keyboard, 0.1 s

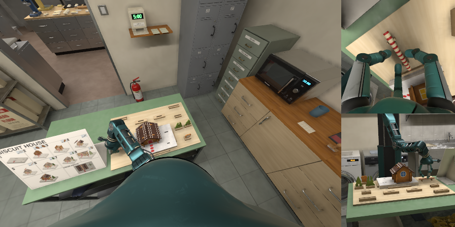R -339 769 268, -1 100 5, 67 -3 74, 36, tips 0 -27 152, 23 13 153, -22 13 152. Base. Camera 820, 0 81 59, 100 0 0

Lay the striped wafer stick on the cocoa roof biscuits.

> f4
